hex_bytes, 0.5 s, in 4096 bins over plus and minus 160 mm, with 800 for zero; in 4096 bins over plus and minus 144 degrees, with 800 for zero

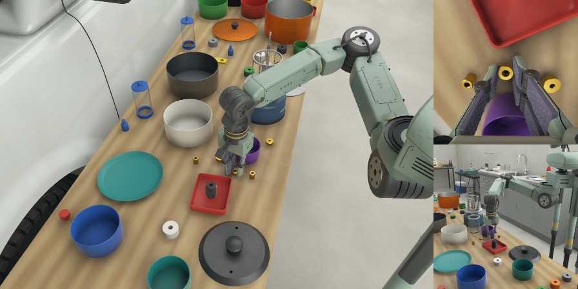R 44 827 715, 1 100 0, -83 1 56, 20. Base. Camera 847, -1 71 70, 100 1 0

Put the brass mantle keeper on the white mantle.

8077FB6FC8008007EADD3800800800
